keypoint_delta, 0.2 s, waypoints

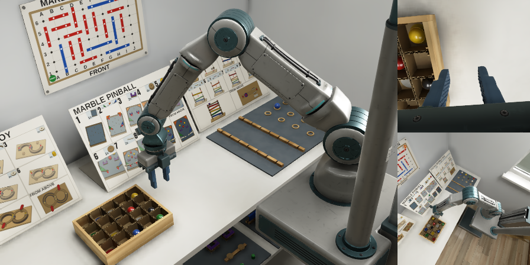R -170 894 1047, 0 100 -1, 74 1 67, 38. Base. Camera 1741, -3 57 82, 100 6 0

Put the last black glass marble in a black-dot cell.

R580501562499500499499501500 B500500501
